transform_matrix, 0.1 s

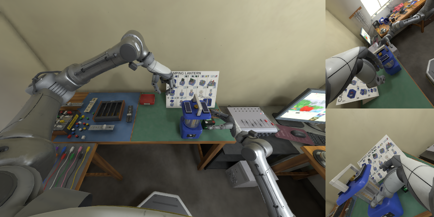R 556 -214 191, 29 93 -21, 96 -29 0, 104, tips 9 -10 133, 25 112 135, 7 113 135, -11 113 131. L 557 67 355, 0 0 -100, -14 99 0, 21, tips 16 -32 132, 25 -69 134, 6 -70 133, -11 -43 70. Base. Head 8 46. Camera 134 10 680, 69 10 -72, 14 -99 0
right matrix: 0.057 0.956 0.289 0.556 0.198 -0.294 0.935 -0.214 0.979 0.004 -0.206 0.191; gripper: 0.104; thumb: 0.009 -0.010 0.133; index: 0.025 0.112 0.135; middle: 0.007 0.113 0.135; ring: -0.011 0.113 0.131
left matrix: -0.990 -0.143 -0.002 0.557 -0.143 0.990 -0.002 0.067 0.002 -0.001 -1.000 0.355; gripper: 0.021; thumb: 0.016 -0.032 0.132; index: 0.025 -0.069 0.134; middle: 0.006 -0.070 0.133; ring: -0.011 -0.043 0.070
base: 0.000 0.000 0.000
head: 0.138 0.802

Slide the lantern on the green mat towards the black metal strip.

right matrix: 0.061 0.955 0.289 0.556 0.201 -0.295 0.934 -0.214 0.978 0.001 -0.210 0.172
left matrix: -0.990 -0.143 -0.002 0.557 -0.143 0.990 -0.001 0.068 0.002 -0.001 -1.000 0.355; gripper: 0.034; thumb: 0.015 -0.025 0.134; index: 0.026 -0.075 0.135; middle: 0.006 -0.075 0.135; ring: -0.011 -0.043 0.072
